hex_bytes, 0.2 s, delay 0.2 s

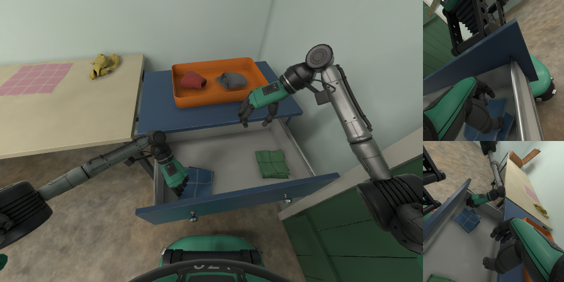R 142 374 341, -1 100 -1, -100 -1 0, 46, tips 15 17 125, 21 77 126, 4 77 125, -13 78 122, -28 79 109. L -139 605 212, 1 100 -1, -56 1 83, 28, tips 15 -17 124, 15 -77 125, 6 -43 75, -10 -40 66, -21 -39 60. Base. Head 0 45. Camera 1253, 0 81 58, 100 0 0

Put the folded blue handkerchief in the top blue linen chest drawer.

80080080080080080086480080080080080080080080080080080080080080080080A805809804800825B47800800800800800800800800800800800800800800800800800800800800
